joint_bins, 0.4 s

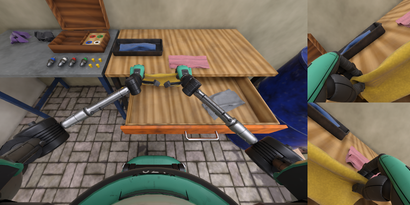R joints 30 32 -40 102 -14 -49 57, 620 -146 804, 50 0 -87, 87 1 50, 0, tips 15 46 124, 20 61 126, 5 59 127, -12 49 120, -28 54 109. L joints 45 29 -59 97 -15 -58 71, 621 71 807, 49 -1 -87, -87 0 -49, 0, tips 16 -45 122, 21 -57 127, 3 -52 124, -12 -48 122, -28 -50 109. Torso joints 220. Base. Head 0 49. Camera 142 0 1256, 54 0 -84, 0 -100 0

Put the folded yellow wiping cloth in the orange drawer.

122 124 126 115 105 144 145 0 128 128 128 128 128 128 128 128 128 128 128 128 128 128 128 119 124 126 115 104 141 144 0 128 128 128 128 128 128 128 128 128 128 128 128 128 128 128 128 128 128 128 128 128
